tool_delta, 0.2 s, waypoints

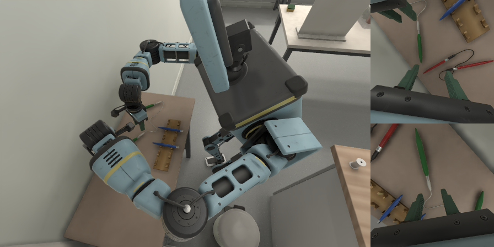R -251 676 436, -9 99 -9, -69 0 72, 40. L -284 601 272, -12 97 22, 46 25 -85, 60. Base. Camera 750, -3 84 55, 100 4 0

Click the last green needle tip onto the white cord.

R486514468500492500520 L500500500 B500500500
